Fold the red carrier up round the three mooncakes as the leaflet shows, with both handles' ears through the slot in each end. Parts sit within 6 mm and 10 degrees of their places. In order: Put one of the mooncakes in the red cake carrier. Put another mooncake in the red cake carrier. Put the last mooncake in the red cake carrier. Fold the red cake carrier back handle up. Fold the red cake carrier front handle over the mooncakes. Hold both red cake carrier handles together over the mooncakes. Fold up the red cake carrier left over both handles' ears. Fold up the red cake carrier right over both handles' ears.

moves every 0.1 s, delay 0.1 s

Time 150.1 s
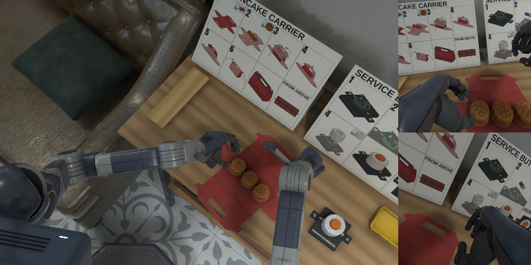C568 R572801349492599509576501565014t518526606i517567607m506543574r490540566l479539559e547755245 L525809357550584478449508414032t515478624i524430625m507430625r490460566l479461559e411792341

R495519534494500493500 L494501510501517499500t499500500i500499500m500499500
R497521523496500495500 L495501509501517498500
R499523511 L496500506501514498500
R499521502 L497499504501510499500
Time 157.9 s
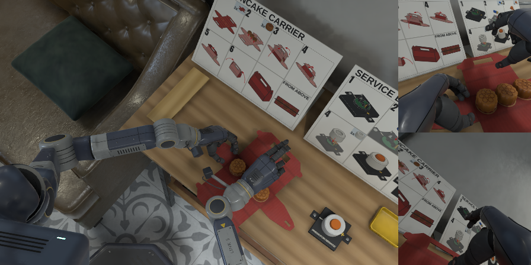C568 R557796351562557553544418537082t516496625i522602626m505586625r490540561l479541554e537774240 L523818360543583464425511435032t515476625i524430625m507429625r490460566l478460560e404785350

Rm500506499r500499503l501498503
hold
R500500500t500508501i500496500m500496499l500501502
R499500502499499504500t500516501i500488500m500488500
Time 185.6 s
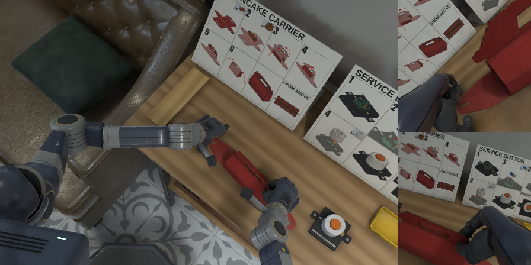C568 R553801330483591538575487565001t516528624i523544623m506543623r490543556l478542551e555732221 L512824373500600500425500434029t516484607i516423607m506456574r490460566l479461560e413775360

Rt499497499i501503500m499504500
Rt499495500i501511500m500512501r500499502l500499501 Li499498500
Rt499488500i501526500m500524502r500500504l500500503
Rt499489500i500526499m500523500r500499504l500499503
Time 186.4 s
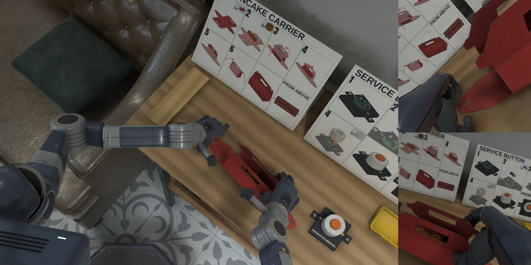C568 R553802330483591538575487565049t515510624i523575624m506573625r490540564l479539558e555732221 L512824373500600500424500434030t516484607i516421607m506456574r490460566l479461560e413775360

Rt501517499r500500499l500500499 Lt502501501
Rt501513499i500497500r500500498l500500498
R499498499499500500500i500497500m500496499r500500498l500500498 Li500500501
R498496497498500502500t500506499i500496500m500495499r500500497l501500498
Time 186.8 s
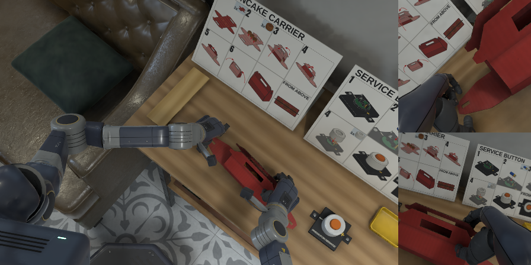C568 R553802330483591537575487565029t516527623i523573625m506570624r490540564l478539557e555732221 L512824373500600500424500435030t516484607i516422607m506456574r490460566l479461560e413775360

R496494497498500503500t499503500m500495500l501501498
R496494497498500503500t499501500m500498501r500500497l501501498 Lt501501500i499500501
R497496497498500502500t500503499i500498499m500496499r500500497l500500498
Rt500507498i500496499m500495498l500500498
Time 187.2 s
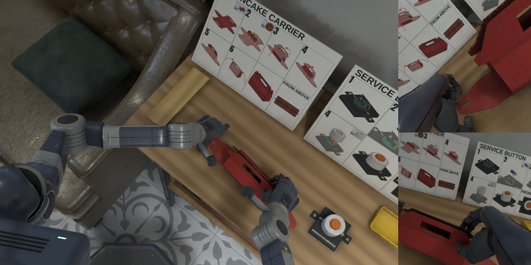C568 R551799329480592535575492565023t515530623i523569625m506566625r490540560l479540555e555727221 L512824374500600500424500435030t516484607i516422608m506456574r490460566l479461560e413775360

R499501500t501509498m500496499r500501498l500500498
Rt501509498i500496500m500497499r500501498l500501498
Rt501509498i500497500m500495499 Lt502501500
R500501500i500497500m500494499r500501498l500501499
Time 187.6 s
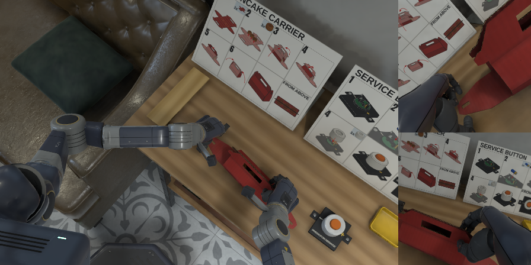C568 R551799329479592534575493565014t516535622i523565624m506564624r490541558l479540552e555726222 L513824374501600500424500435030t516484607i516422608m506456574r490460566l479461560e413775360

R500502500t501508498i499496499m500493498l500501499
Rt501509497m500493498r499501499
R499502499t501511497i499496499m500492498r499501499
R499502499t501513495i500495499m500492497 Li499500500
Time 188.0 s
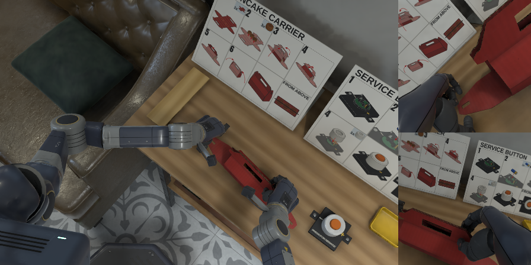C568 R551800329479592534575493565008t516538622i523562624m506561623r490542556l478542551e555726222 L512824374501600500424501435030t516484607i516422608m506456574r490460566l479461560e413775360

R499502500t501515494i500494498m499491496r500501500 Lt502500500
R500502500t501514494i500494498
R500502500t501515494i499493498m499490497
R500502500t501515494i499492498 L499504499
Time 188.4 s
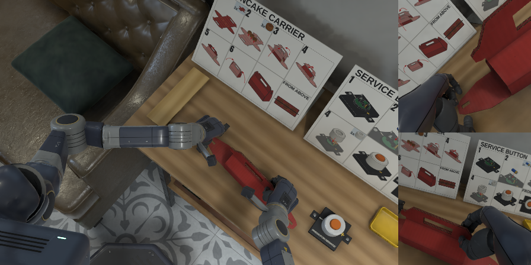C568 R551800329479592534575493565000t516543621i523558623m506557622r490543556l478542551e555727222 L512824374500600500424500435030t516484607i516422608m506456574r490460566l479461560e413775360

R500502499t501516493i499492498m500490497 Li500501500
Rt502518492i499491497m500489495
Rt502520491i498490497m500488495
hold
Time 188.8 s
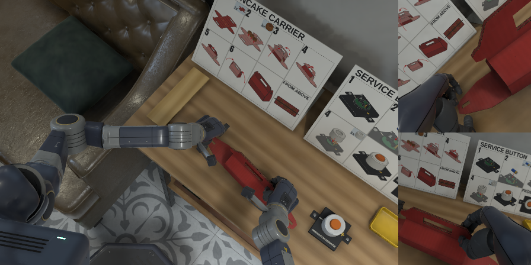C568 R551800329479592534575492565000t516543621i523557623m506556623r490543556l478542551e555727222 L512824374500600500424500435029t516484607i516422607m506456574r490460566l479461560e413775360

Rt501521490i498489496m499487494
Lt501501500
Lt501498500i500503500
Lt501495499i501505500
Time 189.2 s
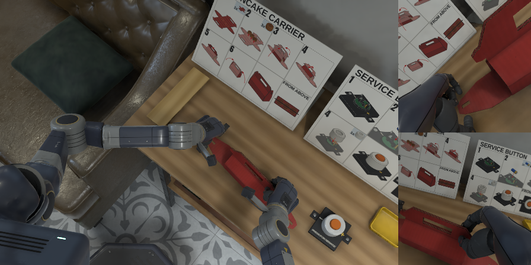C568 R551800329479592534575492565000t516543621i523557624m509555623r490543556l478542551e555727221 L512824374500600500424500434029t516484607i516423607m506456574r490460566l479461560e413775360

hold
Lt500495500i500505501
Li500504501
Lt499502501i500504501
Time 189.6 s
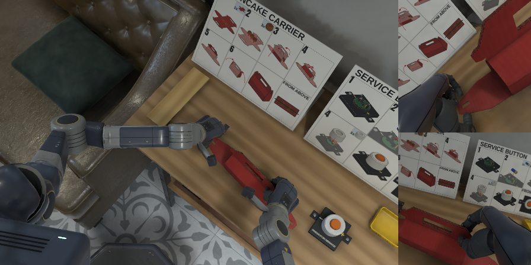C568 R551801329479592534575493565000t517543621i523557624m509555623r490543556l478542551e555727221 L513824374501600500425501434022t517479606i517428607m506456574r490460566l479461560e413775360

Li501504500
Lt500503500i501504500
Li500504500
Lt500499500i500501500
Lt500494499i500505498m500500498r500500498l500500498
Rt501521490m496486493 Lt501489498i502509497m500500497r500500497
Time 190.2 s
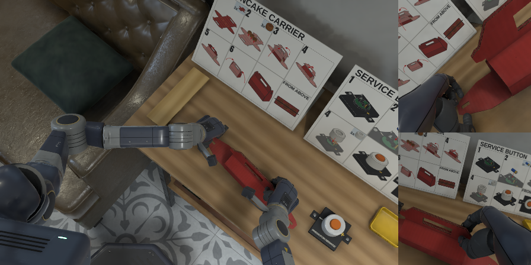C568 R551801329479592534575493565000t517543621i523557624m509555623r490543556l478542551e555727221 L513824374501600500425500434021t516480606i517432607m506456574r490460566l479461560e413775360

Lt501489497i502511496m500500497l501500497
R499502500 Lt501489497i502513495m500500497r500500497
Rm501488494 Li502513495m500500497r500500497l501499497
Lm500500497
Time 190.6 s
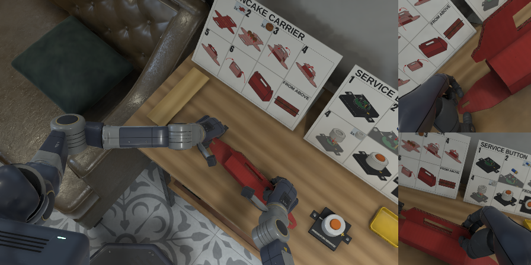C568 R551800329479592534575492565000t515543622i522557624m503555623r490543556l478542551e555727222 L512824373501600500424500435020t516478607i517431607m506456571r490460563l479461557e413775360

Lm500500497r500500497l500500498
Lm500500497l500500498
R499503499501500498500e500507497 L499499499m500500497r500499497l500500498
R498503498504500495500e499518490 L499494499500499501500
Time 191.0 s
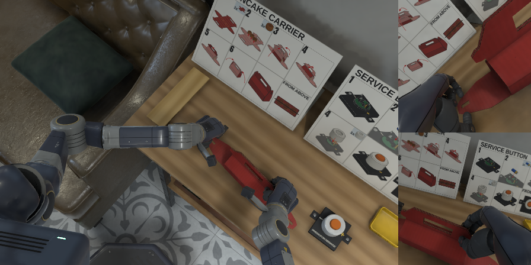C568 R551800329479592534575492565000t515543622i522557624m504555624r490543556l478542551e555727222 L512824373501600500424500435020t516478607i517431607m506456567r491460559l479460554e413775360

R497503497506500493500t501520491 L500488498500499500500t501491496i502512495m500499497r499499498l500499498
R497502497506501494500 L501483497500499499500t500494497i501508497r499499498
R498501497503501496500 L503480495499500499500t500496498
R499501499 L505477493498500498500i501507498r500499499l500499499e506491507
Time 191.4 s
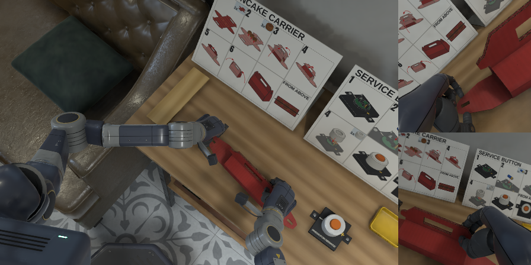C568 R551801328487590541574481564000t515543622i522557624m504555624r490543556l478542551e554737217 L512820373500600500425500434020t516478607i517431608m506455563r490459557l479459552e413774361

L507478491497500497500r500498499
L509479489496500497500
L511481487495500496500t501496498
L512483486495500495500i501507497
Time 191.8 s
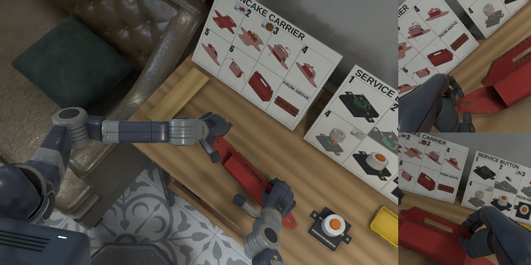C568 R551801328489590541574480564000t515543622i522557624m504555624r490543556l478542551e554738216 L515811370504600496425500434019t516478607i517431608m506455563r490457555l478458551e416771363

Rt500520491i499488495 L511487486495500495500
L510491488495500496500
L506495492497500497500t500497498
hold
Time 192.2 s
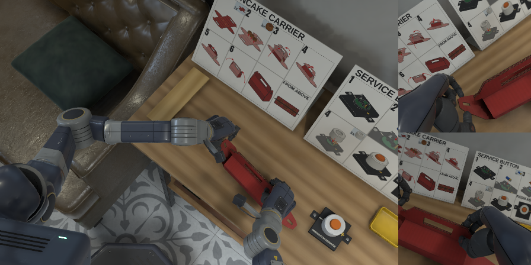C568 R551801328489590541574480564000t515543622i523557624m504555624r490543556l478542551e554738216 L521804363511599488425500434019t517477607i517432608m506455563r490457555l478458551e419771363

hold
hold
Lt499496498
R499502499501500499500 Li501508497
R499502499503500497500t499519490m502487493
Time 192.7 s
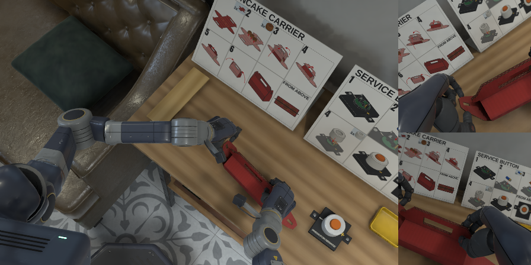C568 R551801328489590541574480564000t515543622i523557624m504555624r490543556l478542551e554738216 L522804362512598487425500434019t517477607i517432608m506455563r490457555l478458551e419771362

R498501499505500495500
R498501499505500495500 Lt500495498
R498500500504500496500e496514495
Li502509496
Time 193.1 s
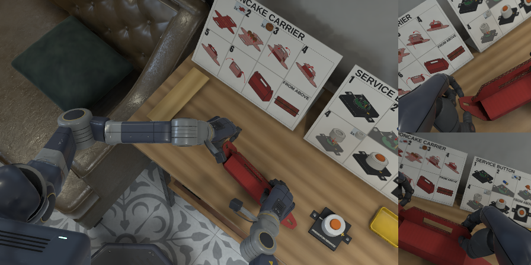C568 R551801328493589546573473563000t516543622i523557624m509555624r490543556l478542551e552745213 L522804362512598487425500434019t517477607i517432608m506455563r490457555l478458551e419771362

hold
hold
L502499497t499494497
L504498494i501510496
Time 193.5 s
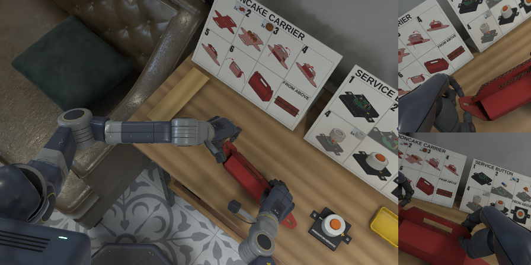C568 R551801328496588548572470562000t516543622i523557624m509555624r490543556l478542551e551746212 L522804362512598487425500434019t517477607i517432608m506455563r490457555l478458551e419772362

L505498493t499493497e507495502
L505498494t499492497i502512495
L504498494
L504499494t500490496i503513494
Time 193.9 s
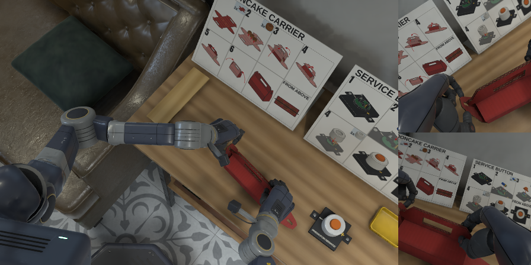C568 R551801328496588548572470562000t516543622i523557624m509555624r490543556l478542551e551746212 L524803360512598487425500434019t516477607i517432608m506455563r490457555l478458551e422770363

L502499496
Li502513494
hold
hold
Rt498519491i498489495m496486492
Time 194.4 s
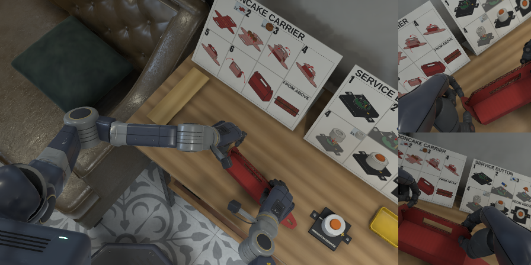C568 R551801328495588548572470562000t516543622i523557624m509555624r490543556l478542551e551746212 L525802358512598487425500434018t516477607i517432608m506455563r490457555l478458551e423770363

L500500498
L502500497
L503500495
L503500495
L503500496
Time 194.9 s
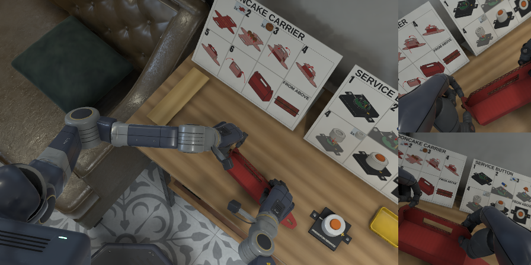C568 R551801328495588548572470562000t516543622i523557624m508555624r490543556l478542551e551746212 L526802357512598487425500434018t516477607i517432608m506455563r490457555l478458551e424770362

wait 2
L500500498
L499500499
L499500500
Rt499514494i499492497m497489494 L498500500
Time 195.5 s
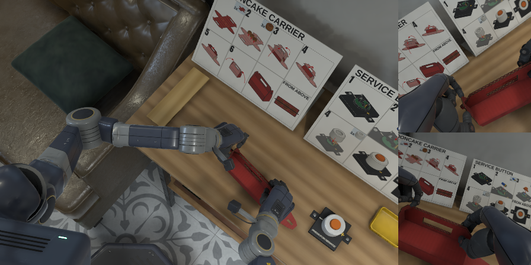C568 R551801328496588548572470562000t516543622i523557624m508555624r490543556l478542551e551746212 L527802357512598487425500433018t516477607i517432608m506455563r490457555l478458551e425770362

Rt500505498i500497499m499496498 L499500500
R499500500t500499500i500501500m501501500 L500500499t500494497i502510496
Rt500498500i500502500m502502500 Lt500495498i502508497
R499499500t499497500i500503500m501503500 Lt500494497i502510496
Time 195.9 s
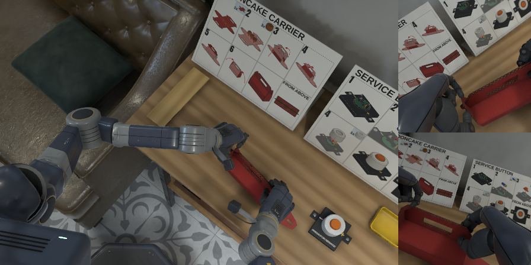C568 R551801328495588548572470562001t517542622i524559624m508557624r490543556l478542551e551746212 L527802357512598487425500433018t516477607i517432608m506455563r490457555l478458551e425770362

R501494497t499496500i500504500m500504500 Lt500493497i502511495
R504487494t499490502i500506501m499507501r500498503l501498502 Lt500492497i502512495
R506483492i500504501r500497504l500499503 Lt500490496i502513494
R507482492t499493502i500501501m499504501r500498506l501498506
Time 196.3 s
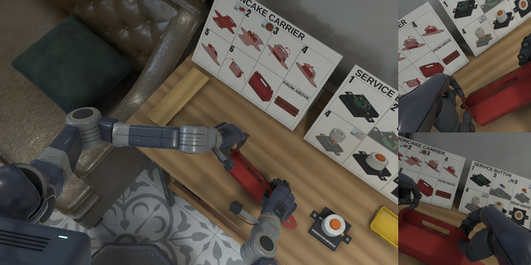C568 R552797326496588548572470562014t515534623i524564625m508563625r490541558l478541552e552744211 L527802357512598487425500434018t516477607i517432608m506455563r490457555l478458551e425770362

R506483493t500496501i500500501m499501500l500500504
R504485494m499501500l500500502e502481495
R502491496r500500502l500500502
Rt500499500r500500502
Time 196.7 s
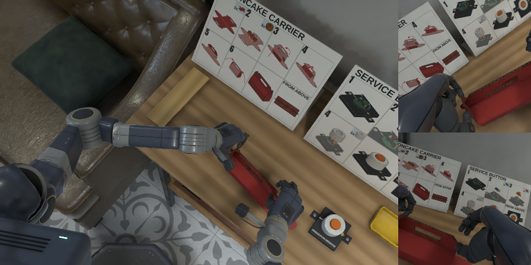C568 R554791323496588548572470562021t515529624i524565626m507565625r490540563l478540557e552736207 L527802357512598487425500434018t516477607i517432608m506455563r490457555l478458551e425770362

Rr500500502
Rr500500502l501500501 Lt500492497i502512495
Lt500490496i502513494
Rt500496501i500506501m499496498
Rt499484502i497520502m499484486
Rt500470501i497530501m499477467
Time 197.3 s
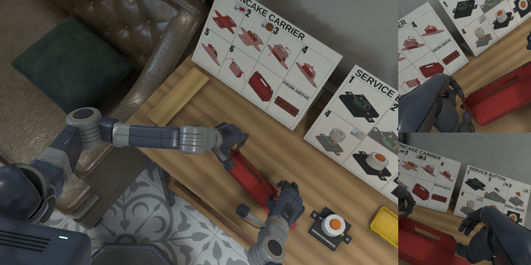C568 R555791323495588548572470562023t515528624i524566626m506565625r490540566l479540559e552735207 L527802357512598487425500434018t516477607i517432608m506455563r490457555l478458551e425770362

Rt500466498i493531497m500484457
Rt500475497i494521496l500499501
Rt500487497i495510497m501500486
Rm501500495
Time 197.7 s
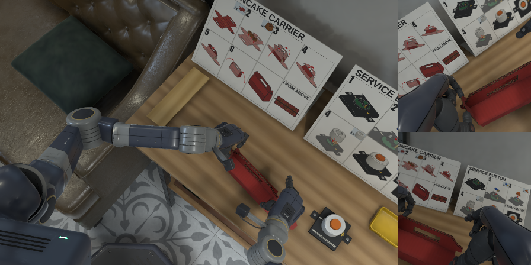C568 R555791323495588548572470562065t515492624i518602625m506542580r490540566l479539559e552735207 L527802357512598487425500434018t516477607i517432608m506455563r490457555l478458551e425770362

Rm500501496
hold
Re497515496
Re493531492
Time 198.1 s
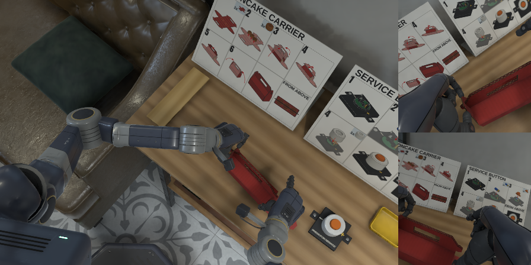C568 R555791323495588548572470562071t515487623i515604624m506543575r490540566l479539560e552735207 L527802357512598487425500434018t516477607i517432608m506455563r490457555l478458551e425770362

Re490537492 Lt500494497i502510496
Re488538494 Lt500495498i502508497
Re486538496 Lt500497498
Re483539499 Li501507497
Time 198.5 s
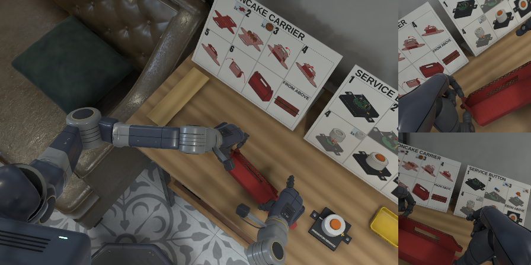C568 R555791323495588548572470562071t515487623i515604624m506544574r490540566l479539560e548750204 L527802357512598487425500434018t516477607i517432608m506455563r490457555l478458551e425770362

Re481539501 Lt499495497i501508496
Re479538504
Re477537506 Li502509496
R499499500e476535509 Lt499496498i501508497
